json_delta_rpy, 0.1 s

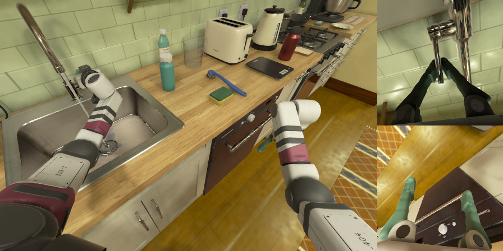R 565 -210 833, 0 0 -100, 0 100 0, 100. L 609 605 1027, 50 85 -16, -86 51 0, 1. Camera 133 25 1356, 67 18 -72, 26 -97 0

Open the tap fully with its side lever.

{"right": {"position": {"x": -0.1, "y": -0.1, "z": 0.0}}, "left": {"position": {"x": -0.6, "y": -1.4, "z": -1.0}, "grip": 0.00}}
